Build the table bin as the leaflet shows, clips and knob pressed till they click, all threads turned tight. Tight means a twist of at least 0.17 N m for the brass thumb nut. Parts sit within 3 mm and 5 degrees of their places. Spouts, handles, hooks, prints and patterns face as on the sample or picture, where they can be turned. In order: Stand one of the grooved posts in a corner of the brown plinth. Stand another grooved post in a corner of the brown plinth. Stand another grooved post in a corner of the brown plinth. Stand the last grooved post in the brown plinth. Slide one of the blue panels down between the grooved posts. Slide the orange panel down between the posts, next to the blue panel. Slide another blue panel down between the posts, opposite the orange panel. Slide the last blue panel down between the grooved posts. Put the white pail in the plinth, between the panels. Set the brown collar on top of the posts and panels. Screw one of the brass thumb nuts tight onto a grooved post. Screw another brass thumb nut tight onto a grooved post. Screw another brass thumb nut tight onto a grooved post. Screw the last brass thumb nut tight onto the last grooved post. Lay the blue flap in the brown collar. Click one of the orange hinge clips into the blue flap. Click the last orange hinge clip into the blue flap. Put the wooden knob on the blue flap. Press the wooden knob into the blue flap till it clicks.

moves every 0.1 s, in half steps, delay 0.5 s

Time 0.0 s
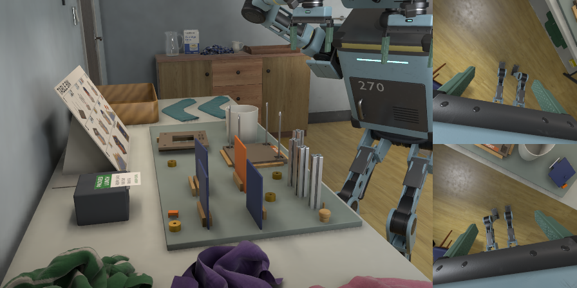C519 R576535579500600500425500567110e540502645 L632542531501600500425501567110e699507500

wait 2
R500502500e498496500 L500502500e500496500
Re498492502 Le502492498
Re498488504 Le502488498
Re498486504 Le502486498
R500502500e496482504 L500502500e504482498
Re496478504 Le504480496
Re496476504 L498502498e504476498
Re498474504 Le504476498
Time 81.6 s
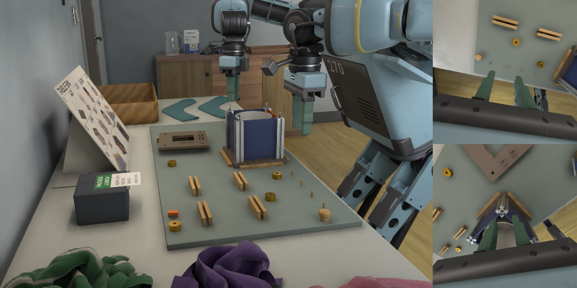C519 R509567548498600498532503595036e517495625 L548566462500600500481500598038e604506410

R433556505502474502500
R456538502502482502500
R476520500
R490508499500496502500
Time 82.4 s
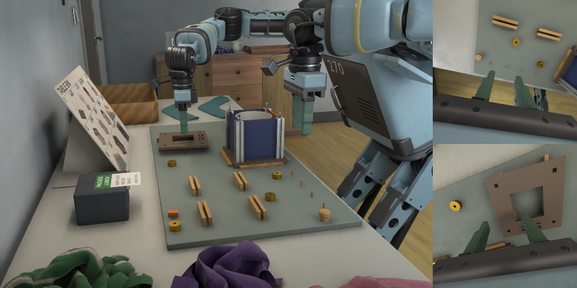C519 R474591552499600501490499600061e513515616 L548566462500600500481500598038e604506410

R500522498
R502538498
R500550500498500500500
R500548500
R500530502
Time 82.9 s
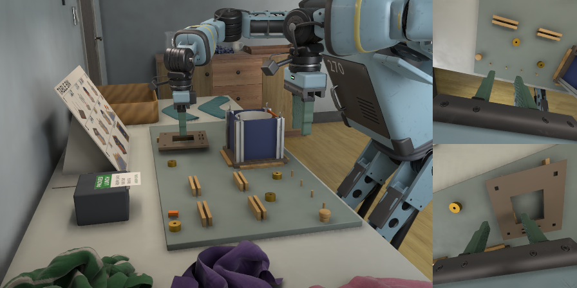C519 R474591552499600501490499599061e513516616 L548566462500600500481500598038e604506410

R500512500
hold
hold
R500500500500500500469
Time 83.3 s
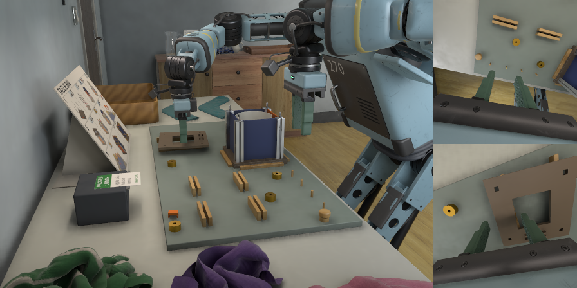C519 R474599552499600501489499599061e513520615 L548566462500600500481500598038e604506410

hold
hold
hold
hold
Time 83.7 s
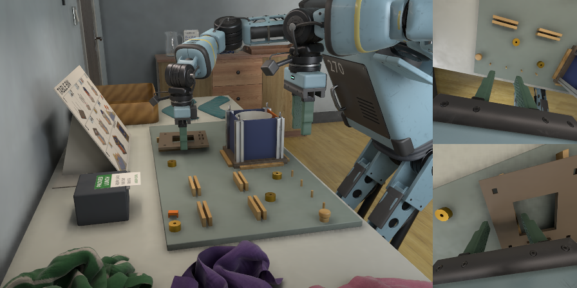C519 R474603552499600500489500599061e513523614 L548566462500600500481500598038e604506410

hold
R500484500
R500464500500502500500
R500430500500508500500e501454510
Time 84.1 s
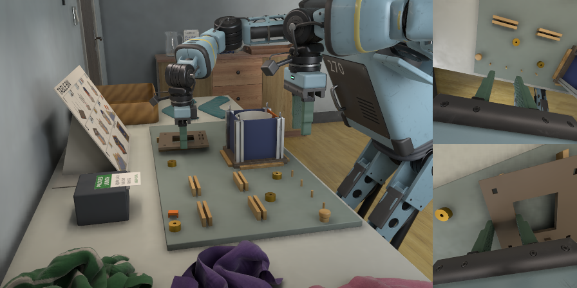C519 R474603552499600500489500599042e513523614 L548566462500600500481500598038e604506410

R504404500500520500500e501440512
R506396500500550500500e503438512
R512408499500580498500e505444510
R514412499500596498500e505446506
R516422499502598498500e509448507
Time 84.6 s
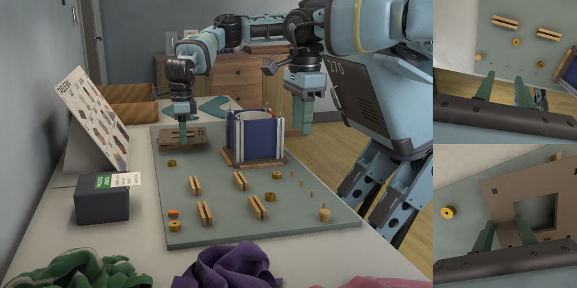C519 R474598552499600500491500600042e513521615 L548566462500600500481500598038e604506410

R520430498502592500500e510448503
R530446498502586500500
R546464498500586498500
R560480497500588498500e513462515
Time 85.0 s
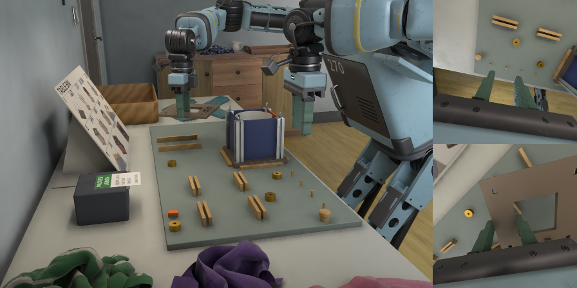C519 R476576552499600499535501594042e514508618 L548566462500600500481500598038e604505410

R568492498500590500500e515454509
R573496496500592500500e517454509
R575496496500592498500e516458501
R575500496500592496500
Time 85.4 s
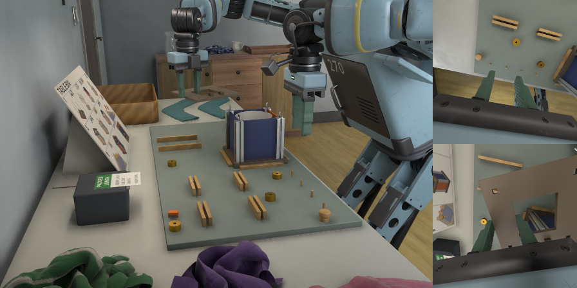C519 R481563552499600500587501550042e516497620 L548566462500600500481500598038e604505410

R575496496500592498500
R577496496502594498500
R575496496502594498500e523454486
R571498496500590498500e528450482
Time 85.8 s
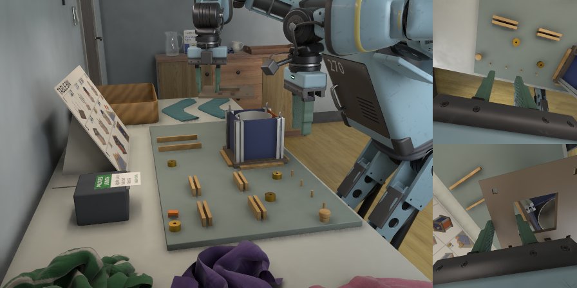C519 R496561551498600500599502484042e519488623 L548566462500600500481500598038e604505410

R558498497500576500500e521464488
R540498499500552500500e506490498
R522498500500530500500e496506504
R508498499
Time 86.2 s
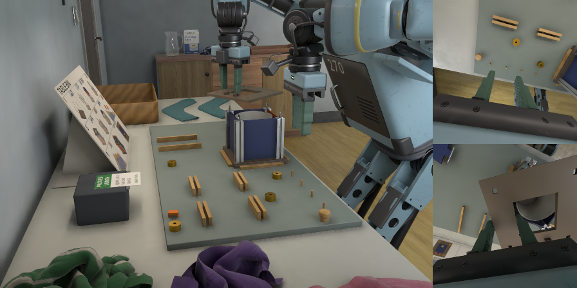C519 R513561550499600500565501424042e523479622 L548566462500600500481500598038e604505410

hold
hold
hold
R500512500498500500500
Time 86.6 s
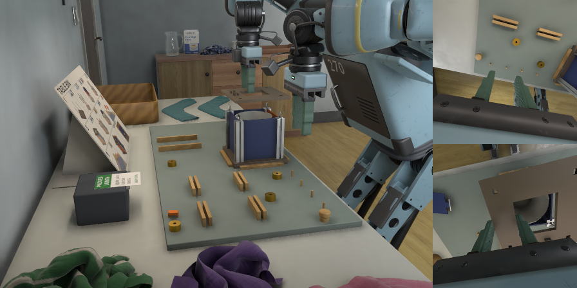C519 R524560550499600500522501402042e527472620 L548566462500600500481500598038e604505410

R500524500
R498534500
R498538502
R498534500500498500500
R500524500
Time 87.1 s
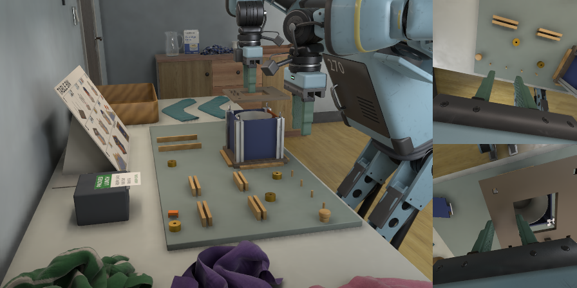C519 R524560550499600500519501402042e526473620 L548566462500600500481500598038e604505410

R500520500
R500518500
R500516500
R500514500
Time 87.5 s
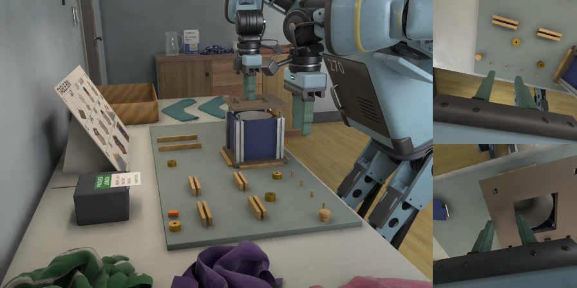C519 R524567550499600500519500402042e524476618 L548566462500600500481500598038e604505410

hold
R500502500
hold
hold
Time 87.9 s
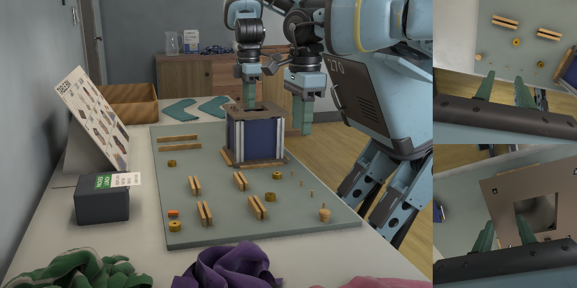C519 R524572550499600500520500402042e523478617 L548566462500600500481500598038e604505410

R500502500500500500516
hold
hold
hold
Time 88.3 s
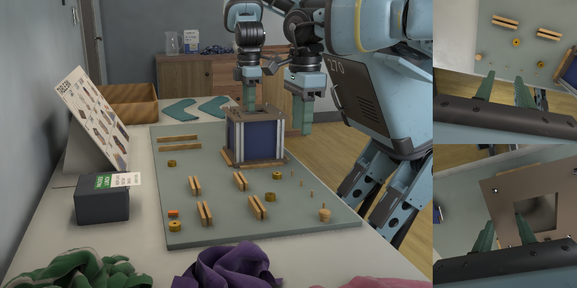C519 R524574550499600500520501402042e522479616 L548566462500600500481500598038e604505410

R500492502 L496508502500498500500
R500478502500498500500 L488522503500494500500
R500464520500486500500 L475546506500488500500
R498458554498468500500 L459574509500480500500e449506514
R495462586498452500540e515510612 L449594514500476500500e434510519
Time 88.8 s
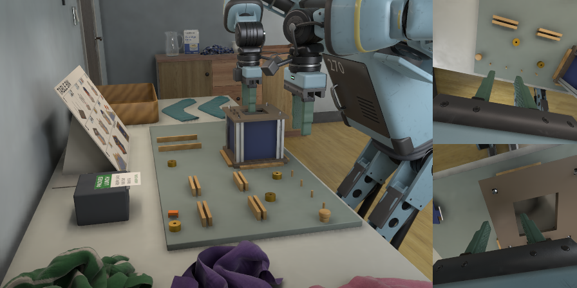C519 R524574550499600500520501402058e522479616 L548566462500600500481500598038e604505410

R493480612500440500500e519530632 L447598516498474500500e430518524
R494494624500434500500 L455584512498478502500e440522521
R494498624500430500500e543556640 L469558508500486502500e463516515
R496500626502430500500e555562633 L484530503500492502500
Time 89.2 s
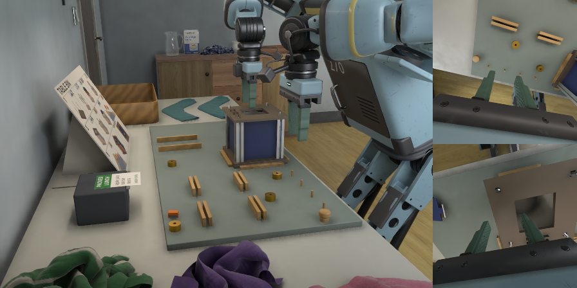C519 R524570552499600500524501403058e523478619 L545571462501600500476500597038e601506411

R494500626502430500500e572556624
R494504622502434500500e581570615 L500504500
R493500612502438502500
R495502590502450500500 L500500500
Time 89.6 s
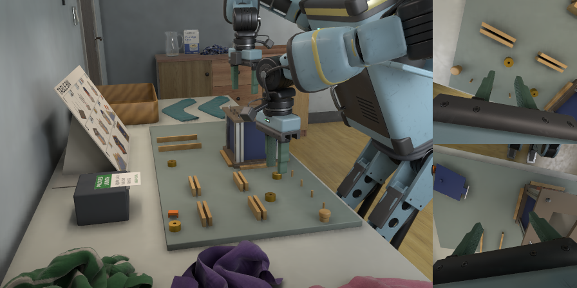C519 R522565574499600499562500421097e528482647 L534591465501600499459501591038e586509416

R497500560502466500500
R497500534502482500500
hold
hold
